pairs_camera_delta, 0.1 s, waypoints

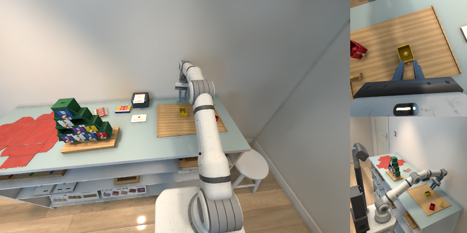R 51 -112 821, -7 97 25, -99 -9 8, 24. Base. Camera 584, 0 -72 -69

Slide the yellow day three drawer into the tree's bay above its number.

position x=+0 y=+3 z=+2 rotation rx=+0.3 ry=+0.4 rz=+0.0 | base forward=+0 left=+0 turn_left=+0.0
